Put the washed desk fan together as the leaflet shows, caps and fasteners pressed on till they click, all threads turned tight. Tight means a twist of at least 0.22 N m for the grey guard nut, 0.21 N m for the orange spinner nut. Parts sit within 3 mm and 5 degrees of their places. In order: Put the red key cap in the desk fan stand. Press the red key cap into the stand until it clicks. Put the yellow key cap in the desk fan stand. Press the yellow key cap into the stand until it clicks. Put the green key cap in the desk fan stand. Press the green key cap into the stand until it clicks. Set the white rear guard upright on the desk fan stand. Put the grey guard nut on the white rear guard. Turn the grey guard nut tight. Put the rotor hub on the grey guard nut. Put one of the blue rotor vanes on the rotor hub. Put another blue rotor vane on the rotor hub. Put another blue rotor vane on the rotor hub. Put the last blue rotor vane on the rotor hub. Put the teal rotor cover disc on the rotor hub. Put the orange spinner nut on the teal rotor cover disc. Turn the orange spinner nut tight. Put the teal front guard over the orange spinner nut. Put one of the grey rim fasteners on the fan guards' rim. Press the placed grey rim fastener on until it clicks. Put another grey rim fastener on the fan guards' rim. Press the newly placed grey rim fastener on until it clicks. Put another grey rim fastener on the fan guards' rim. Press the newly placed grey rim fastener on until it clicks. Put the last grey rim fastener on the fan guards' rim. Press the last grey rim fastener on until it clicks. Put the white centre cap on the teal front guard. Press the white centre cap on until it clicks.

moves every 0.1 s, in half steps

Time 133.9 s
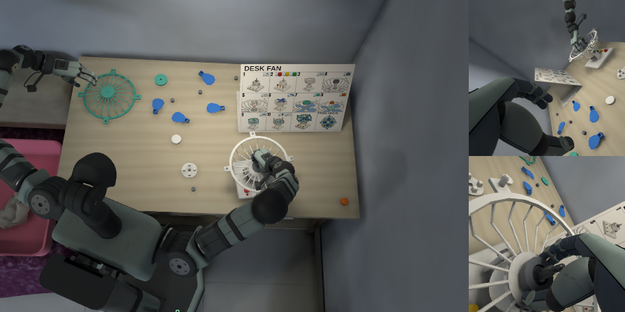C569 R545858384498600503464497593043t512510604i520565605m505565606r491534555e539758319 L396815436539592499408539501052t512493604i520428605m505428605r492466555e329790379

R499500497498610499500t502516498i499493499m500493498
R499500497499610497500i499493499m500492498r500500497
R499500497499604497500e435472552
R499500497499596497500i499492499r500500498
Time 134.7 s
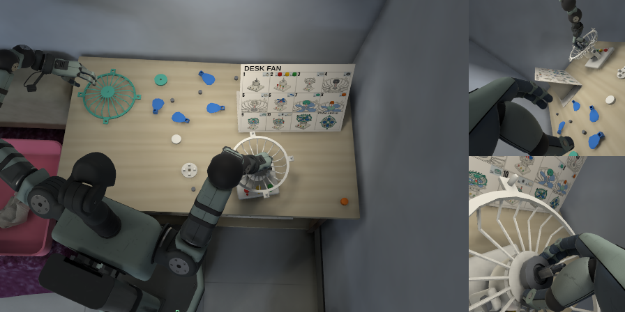C569 R545858384503600501589497545040t512512604i520564605m506564605r491534550e509750340 L395815436539592499408539501052t512493604i520428605m505428605r492466555e329790379

R501498498501606498500r500501498
R501498498501592498500
R501498498501568498500
R501498498501538498500r500501499
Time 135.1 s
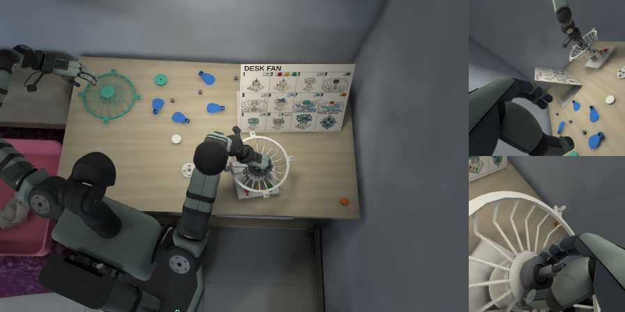C569 R544858384503600500598497481040t512511604i520564605m506564605r491535548e502757350 L396815436539592499408539501052t512493604i520428605m505428605r492466555e329790379

hold
hold
hold
R501492498t502510499i499495500m500495499r500501499
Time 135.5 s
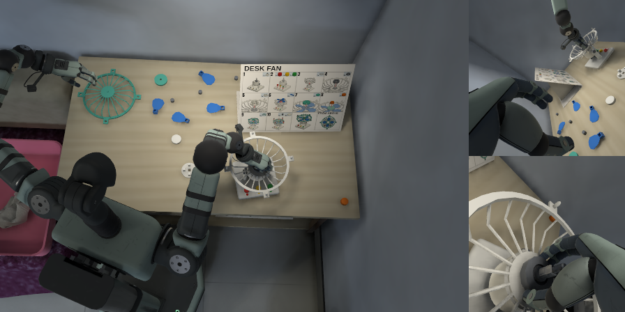C569 R544858384503600500597497476040t511511604i520564605m506564605r491535548e502758351 L396815436539592499408539501052t512493604i520428605m505428605r492466555e329790378

R501488498499496502500t501503500i500499500m500499500r500501500
R501490498499476502500t500499500i500500499m500500499r500499500
R501492498500450500500i500500499m500501500r500499501
R500496496500422500500t500499500i500501500
